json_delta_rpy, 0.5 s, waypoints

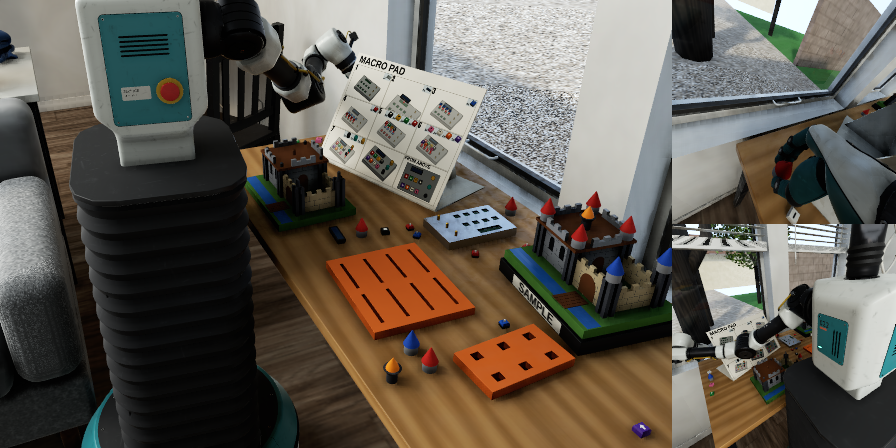R 450 -661 81, 18 -18 -97, -68 -73 1, 17, tips 15 31 124, 24 61 125, 6 64 125, -10 42 57, -22 41 52. Base. Camera -1262 -8 728, 83 -26 -50, -30 -95 0

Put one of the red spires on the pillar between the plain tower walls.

{"arm": {"position": {"x": 30.5, "y": 74.5, "z": 61.6}, "rotation": {"roll": 0.2, "pitch": 0.0, "yaw": 14.1}, "grip": 0.02, "thumb": {"thumb_x": 1.0, "thumb_y": 10.0, "thumb_z": -2.0}, "index": {"index_x": -0.6, "index_y": -5.3, "index_z": -0.9}, "middle": {"middle_x": 0.4, "middle_y": -4.2, "middle_z": -1.7}, "ring": {"ring_x": -0.2, "ring_y": 0.2, "ring_z": -0.2}, "little": {"little_x": 0.7, "little_y": -0.8, "little_z": 0.7}}, "base": {"forward": -0.1, "left": -0.1, "turn_left": 0.0}}
